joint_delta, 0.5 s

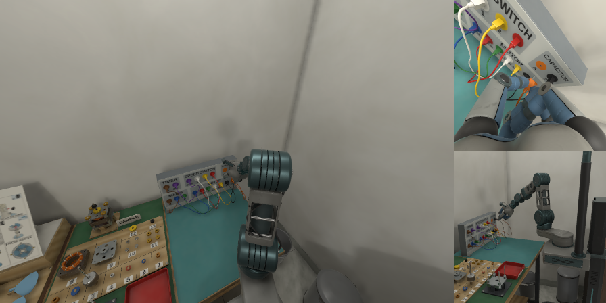R joints 21 14 1 129 -27 11 66, 644 -176 200, 70 5 -71, 7 -100 0, 7, tips 0 -17 157, -23 0 94, 0 9 157, 17 0 122. Torso joints 588. Base. Camera 22 126 762, 79 -35 -51, -41 -91 0

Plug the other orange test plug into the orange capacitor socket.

R474493564443529482523493t500510495i499500505m500486492r507500486 B500500500
